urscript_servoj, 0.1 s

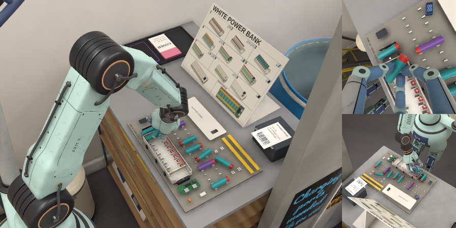R joints -14 23 118 42 33 34, 395 203 70, -1 41 -91, 55 -76 -34, 13, tips 0 -20 146, 8 8 143, -8 8 143. Torso joints 275. Base. Camera 40 -531 1062, 32 59 -74, 88 -48 0
servoj([-0.2401, 0.3934, 2.0610, 0.7275, 0.5829, 0.5993])
rq_move(232)
set_thumb([0.000, -0.020, 0.146])
set_index([0.008, 0.008, 0.143])
set_middle([-0.008, 0.008, 0.143])
set_torso([0.275])
set_base([0.000, 0.000, 0.0000])

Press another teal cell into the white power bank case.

servoj([-0.2013, 0.3847, 2.1057, 0.8414, 0.5958, 0.7447])
rq_move(255)
set_thumb([0.000, -0.010, 0.142])
set_index([0.004, 0.002, 0.140])
set_middle([-0.005, 0.003, 0.140])
set_base([0.000, 0.000, -0.0001])
